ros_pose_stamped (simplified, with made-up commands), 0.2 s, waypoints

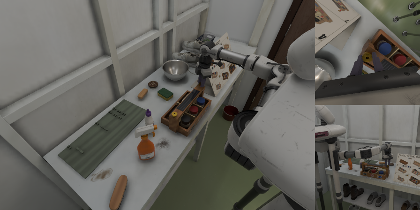R 655 -359 140, 0 0 -100, -86 50 0, 27. Base. Camera 205 398 795, 53 -47 -70, -68 -73 -3
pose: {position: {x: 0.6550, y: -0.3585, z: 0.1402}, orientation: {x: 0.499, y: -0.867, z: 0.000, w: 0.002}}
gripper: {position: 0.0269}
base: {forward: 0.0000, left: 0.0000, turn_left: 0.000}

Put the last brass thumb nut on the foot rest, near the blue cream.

pose: {position: {x: 0.6548, y: -0.3584, z: 0.1403}, orientation: {x: 0.287, y: -0.958, z: 0.005, w: 0.001}}
gripper: {position: 0.0389}
base: {forward: 0.0001, left: -0.0001, turn_left: 0.000}
